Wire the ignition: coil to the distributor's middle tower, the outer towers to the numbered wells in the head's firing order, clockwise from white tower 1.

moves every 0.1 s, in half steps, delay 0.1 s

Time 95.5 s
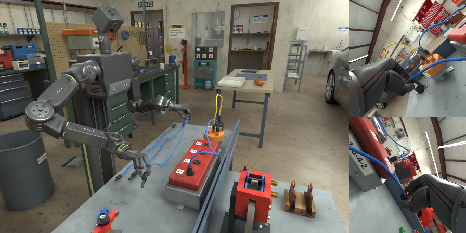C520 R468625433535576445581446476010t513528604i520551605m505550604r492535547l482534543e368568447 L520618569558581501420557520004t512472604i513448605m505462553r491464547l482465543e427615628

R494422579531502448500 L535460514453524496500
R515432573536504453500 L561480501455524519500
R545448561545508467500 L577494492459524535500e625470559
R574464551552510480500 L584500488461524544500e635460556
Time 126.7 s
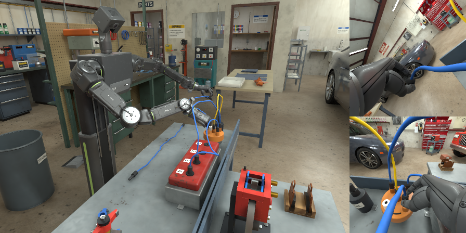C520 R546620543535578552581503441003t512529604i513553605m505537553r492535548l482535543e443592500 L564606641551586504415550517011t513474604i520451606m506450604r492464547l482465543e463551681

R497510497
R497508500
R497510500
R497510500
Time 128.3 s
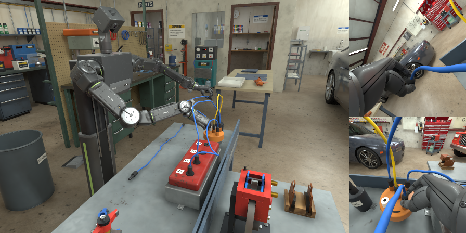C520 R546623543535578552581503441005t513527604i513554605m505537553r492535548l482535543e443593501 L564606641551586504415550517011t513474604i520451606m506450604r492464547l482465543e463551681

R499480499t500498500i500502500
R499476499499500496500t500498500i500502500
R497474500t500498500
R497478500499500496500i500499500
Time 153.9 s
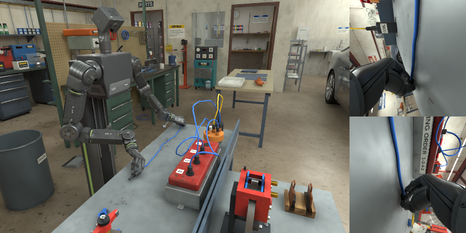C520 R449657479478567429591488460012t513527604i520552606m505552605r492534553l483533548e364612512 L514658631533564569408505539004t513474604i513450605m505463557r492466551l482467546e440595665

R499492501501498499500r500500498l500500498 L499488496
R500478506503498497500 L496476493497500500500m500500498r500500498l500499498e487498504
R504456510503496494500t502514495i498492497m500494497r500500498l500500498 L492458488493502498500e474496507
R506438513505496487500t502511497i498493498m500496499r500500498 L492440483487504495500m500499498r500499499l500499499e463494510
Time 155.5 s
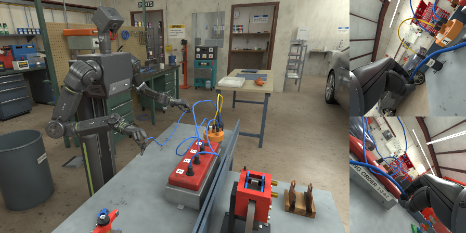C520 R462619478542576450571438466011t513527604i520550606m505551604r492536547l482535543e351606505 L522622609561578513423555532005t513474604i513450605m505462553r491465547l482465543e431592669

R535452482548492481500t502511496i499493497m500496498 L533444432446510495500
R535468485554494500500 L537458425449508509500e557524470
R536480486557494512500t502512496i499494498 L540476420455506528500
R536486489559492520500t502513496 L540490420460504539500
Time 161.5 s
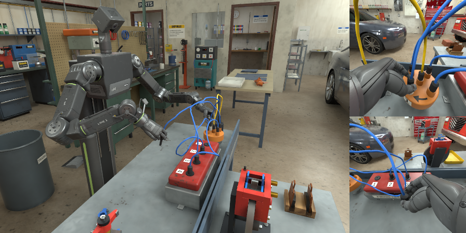C520 R484604473529576559576520438011t513527604i520551606m505551604r492536547l482535543e381590458 L553624558502577436400500497010t515476605i515446606m505462553r491464547l482465543e473599636

L497474500i498498500m500501507r500501504l501503504
L497474500t499500500m500500505r500502504l501502504
L497478500t499500500m500499503r500502503l500500502
L497480500m500500502r500501503l500500501
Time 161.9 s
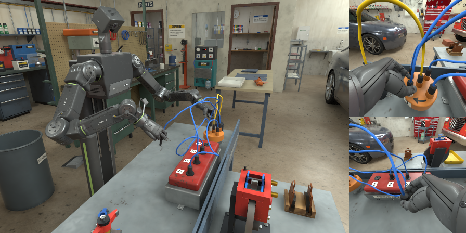C520 R484604473529576559576520438011t513527604i520551606m505551604r492536547l482535543e381590458 L553620557502577437400500497013t514479605i513443606m505464560r491466551l482467547e474598636

Ll500500502
Lm500500501
Ri498491497 Lr500499501
hold
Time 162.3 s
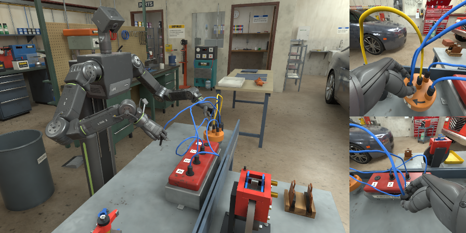C520 R484604473529576559576520438011t513527604i520551606m505551604r492536547l482535543e381590458 L552618557502577437400500497013t513479605i513442606m505464562r491467554l482467550e474598636

Lr500500501
hold
Lt500495500i500506500
L500502503501500499500
L500504503t500495500i500506500
Lt500495500i501506500
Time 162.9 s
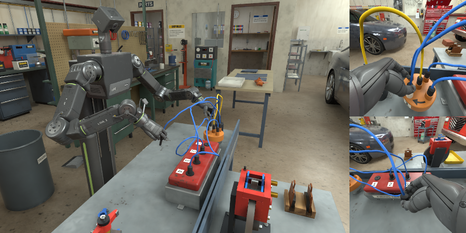C520 R484604473529576559576520438011t513527604i520550606m505551604r492536547l482535543e381590458 L552618557502577437400500497007t513475605i513447606m505464562r492467555l482467550e474598636

L499504501t500496500i501506500
Lt500495500i501507500
L499506501t499495500i500506499
L497512500500502497500t499495500i500507499
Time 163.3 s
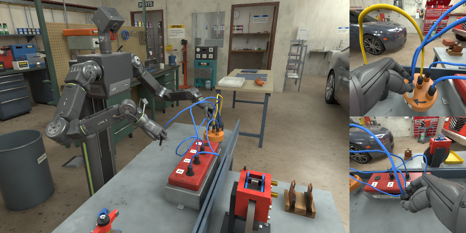C520 R484604473529576559576520438011t513527604i520550606m505551604r492536547l482535543e381590458 L553619557502578437400500497000t513470605i514453606m505464562r492467555l482467550e474598636

L497520500500502492500t500493499i501507498
L497530500501500489500t500494498
L496536501502500487500t500487496i502513496m500500498r500499498l501500498
L497542500501500489500t500488496i501511496m500500497r500500498
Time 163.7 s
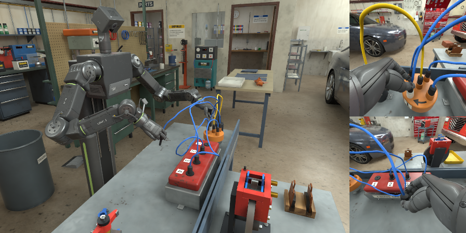C520 R484604473529575559576519438011t513527604i520550606m505551604r492536547l482535543e381590458 L553619557505577437400504497000t513470606i514455606m505464562r492467555l482467550e473599636

L497540500502500490500r500500497
L497544500m500500498l500500498
L500544500i502512496m500500498
Lr500499499
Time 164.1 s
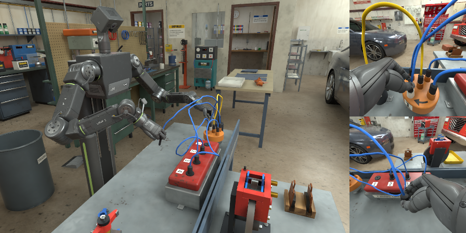C520 R483604473529575559576519438011t513527604i520550606m505551604r492536547l482535543e381590458 L552621558511576436401511497000t514469605i513454606m505464559r492466552l482467548e471600636

L501534499503500506500i502515495r500499499l500499499
L501520499504500510500t498488496i502516494m500500499r500499499
L501508499505500514500
L503494500503500519500t498486495i503518493m500500498r500499498l500499498
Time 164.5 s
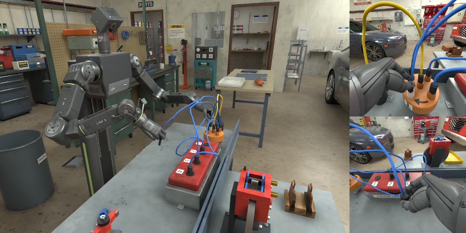C520 R483604473529575559576519438011t513527604i520550606m505551604r492536547l482535543e381590458 L552622558510576436401511497000t515468605i513453607m505464558r492466551l482466546e471601636

L501488499502500517500t499485495i504519493
L500488500501500513500t498488496i501516494m500499498r500499498e517486501
L499490499t498490497i501512496m500499499e513488502
Lm500500501r500500501l501501501
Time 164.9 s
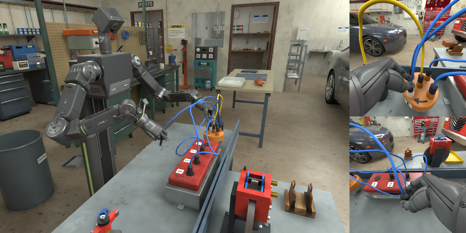C520 R484604473529576559576520438011t513527604i520550606m505551604r492536547l482535543e381590458 L553621557503578437400502497000t514468605i513454606m505463555r492464549l482465544e473599636

Lr500501501
Li502512496r500501501
Lm500500501
Lr500500501
L497494500
L497492500
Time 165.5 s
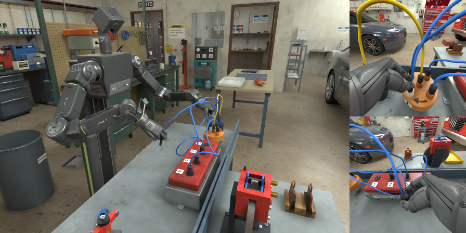C520 R484604473529576559576520438011t513527604i520550606m505551604r492536547l482535543e381590458 L553620557503578438400501497000t513469605i514454606m505463557r492465551l482466546e474598636

hold
Lt501488496i502513495
Lt501487496i502514495m500500499r500500499
Lt501490497i502511496m500500498r500500498l500499499
L497494503
hold
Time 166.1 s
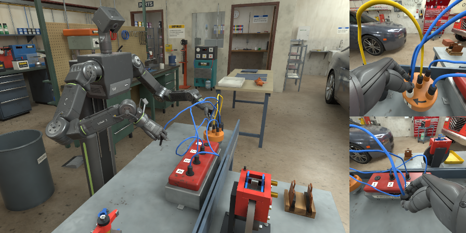C520 R484604473529576559576520438011t513527604i520550606m505551604r492536547l482535543e381590458 L553620557503578437400501497000t512469605i514456606m505463556r492465550l482466545e474598636

R498498504500502500500
R502500511499504499500
R507500523499506499500t501512497
R515500535496510496500
R522500548496514496500
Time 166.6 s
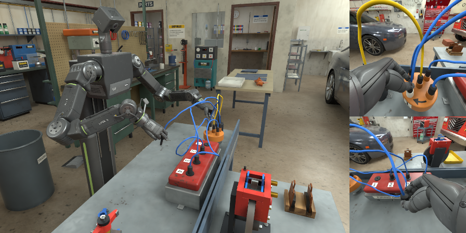C520 R485604475530576558575519437011t513527604i520550606m505551604r492536547l482535543e382591458 L553620557503578437400501497000t512469605i514456606m505463555r492465549l482465545e474598636

R530502562496516493500e537522520
R535502571495518491500e544526525
R536502575493520490500
R538500577493522490500
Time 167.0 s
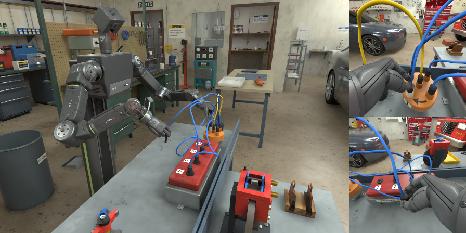C520 R490605483537576553570516430011t513527605i520550605m505551604r492536547l482535543e387595462 L553620557503578437400501497000t512469605i514456606m505463555r492465549l482465545e474598636

R539500575493522490500
R544500571493520490500
R554500556495520491500
R565502541495518491500
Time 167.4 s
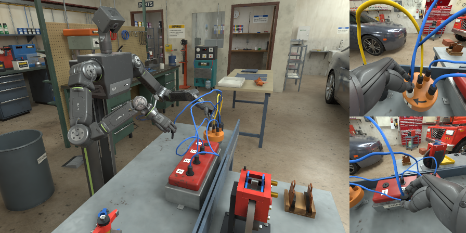C520 R497605495547576545561509422011t513527605i520550605m505551604r492536547l482535543e396602471 L553620557503578437400501497000t512469605i514456606m505463555r492465549l482465545e474598636

R574502527495518491500
R577502519495518491500t502514495
R577502516495518491500t502516494i498490496m500495498e572500543
R577508513495516491500t502518493i498489496m499494498
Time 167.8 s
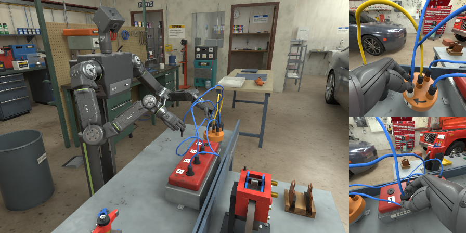C520 R509606500554575538553504416011t513527604i520550605m505551604r492536547l482535543e408606481 L553620557503578437400501497000t512469605i514456606m505463555r492465549l482465545e474598636

R575518510496512493500
R573530506
R571538503497506497500m500493497
R567540499
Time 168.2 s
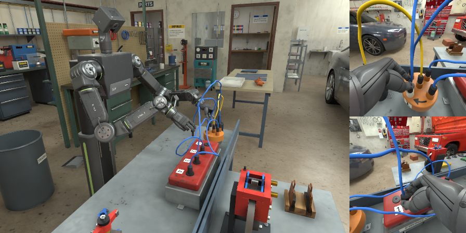C520 R522608502560574532547501412010t512528604i520550605m505551605r492536547l482535543e417605487 L553620557503578437400501497000t512469605i514456606m505463555r492465549l482465545e474598636

R561532496
R554522491e542480510
R546512491e540478499
R533506489e534476490
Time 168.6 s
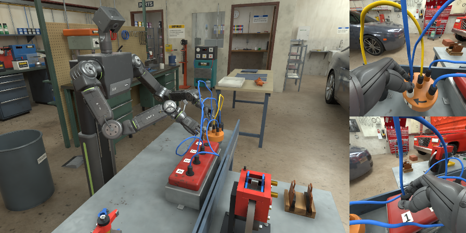C520 R533614502561573530546499411010t512528604i520550605m505551605r492536547l482535543e425603491 L553620557503578437400501497000t512469605i514456606m505463555r492465549l482465545e474598636

R523500490e526478487
R515498492t502516495e519482485
R506498495t502512497i499492497m500495498
hold
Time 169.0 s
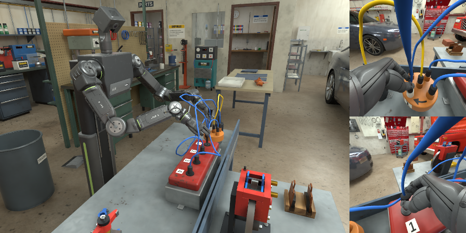C520 R539615501561573530545499411011t512527604i520550606m505551605r492536547l482535543e429600489 L553620557503578437400501497000t512469605i514456606m505463555r492465549l482465545e474598636

Rt503514495m500496498
Rt503515495
hold
hold
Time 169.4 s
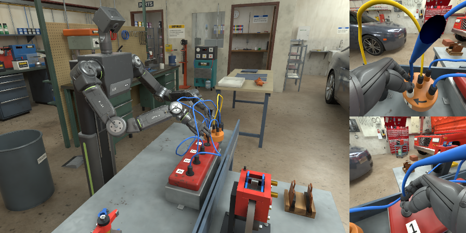C520 R539615501561573530545499411014t512525605i520551606m506552605r492536547l482535543e430599489 L553620557503578437400501497000t512469605i514456606m505463555r492465549l482465545e474598637

hold
hold
R496496498
R494496497
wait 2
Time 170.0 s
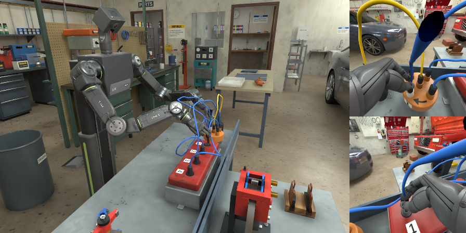C520 R539615501561573530545499411014t512525605i520551606m506552605r492536547l482535543e430599488 L553620557503578437400501497000t512469605i514456606m505463555r492465549l482465545e474598637

hold
R497498500501500504500
R497498500501500510500
R499496499499500514500
R499496499499500517500
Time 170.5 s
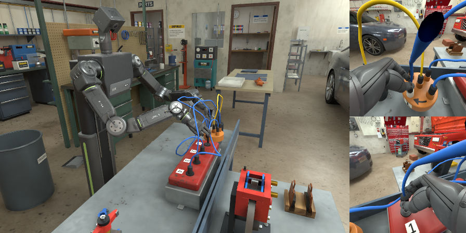C520 R539615500559575531545501411014t512525605i520551606m506552605r492536547l482535543e430599488 L553620557503578437400501497000t512469605i514456606m505463555r492465549l482465545e474598637

R499498499499500514500t504515496
hold
R497500500500500506500
R496504498
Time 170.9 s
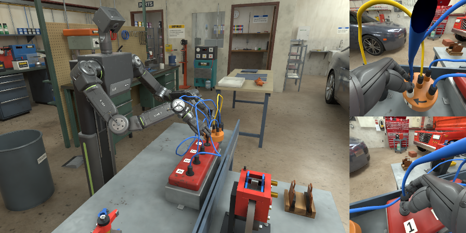C520 R539615500553579530545504411014t513525605i520551606m506552605r492536547l482535543e433597489 L553620557503578437400501497000t512469605i514456606m505463555r492465549l482465545e474598637

R496506498
R496508498
R496506501
R496506501
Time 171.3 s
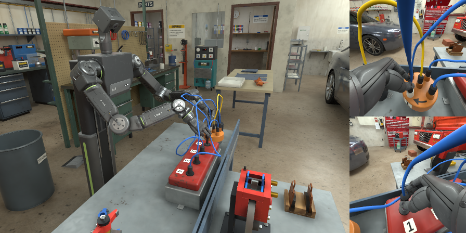C520 R539616500552580530545504411014t513525605i520551606m506552605r492536547l482535543e433597489 L553620557503578437400501497000t512469605i514456606m505463555r492465549l482465545e474598637

hold
R496502498
hold
hold
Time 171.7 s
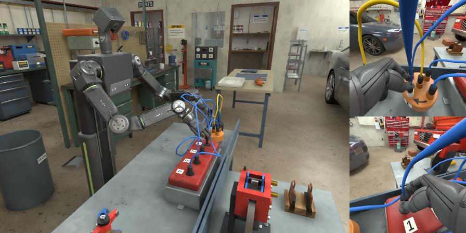C520 R539617500552580530545504411014t513525605i520551606m506552605r492536547l482535543e433597489 L553620557503578437400501497000t512469605i514456606m505463555r492465549l482465545e474598637

hold
R497502500t503518493i498489496m499493497
R497506500t504527488i497485494m499489495l500500501
R497512500t504530486i497483493m499488494
R496518498m500487494
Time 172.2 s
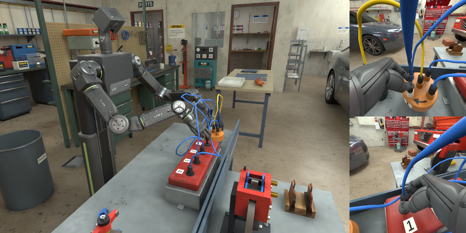C520 R539618500552580530545504411014t513525604i521551606m505552605r492536547l482535543e433597489 L553620557503578437400501497000t512469605i514456606m505463555r492465549l482465545e474598637

R494522500
R494522500i495483493l500500499
R496526498t505531485i494482492m498486493
R497526500t504535482i495480492m498482492
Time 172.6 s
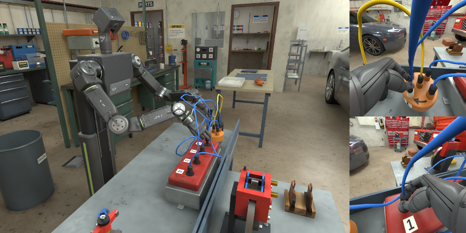C520 R539621500552580530545504411013t513526604i522551606m507552605r492536547l481535543e432598490 L553620557503578437400501497000t512469605i514456606m505463555r492465549l482465545e474598636

R497528500t505538479i496478490m498481490
R496532498t505540477i499476489m497480490
R496534498
R496530498
